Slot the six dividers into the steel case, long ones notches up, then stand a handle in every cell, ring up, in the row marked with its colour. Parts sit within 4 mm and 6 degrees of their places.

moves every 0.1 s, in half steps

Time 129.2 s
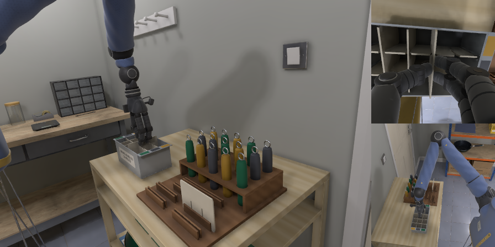C515 R448574472505600494561492421000t500488676i515509678m485508678e469421396

R497502500500498500500t500498500i500502500m500502500
Rt500497500i500503500m500504500
Rt500497500i500504500m500505501
Rt500495500i500507500m500509501
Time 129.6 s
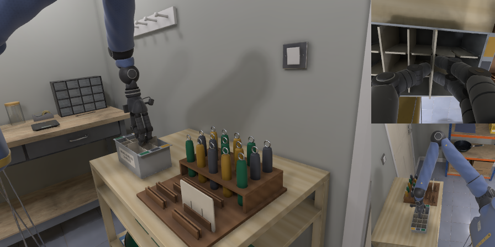C515 R448575472505600494561492421004t500485676i515511677m485510677e469421396

Ri500508501m500510501
Ri500508501m500511501
R499498499i500507502m500510502
Rt500500501m500502501
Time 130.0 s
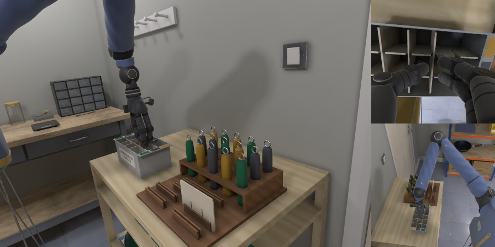C515 R448575472505600494561492421015t500481676i515517677m485521678e469421396

Rm500498500
Ri500505502m500496500
Ri500504502
hold
hold
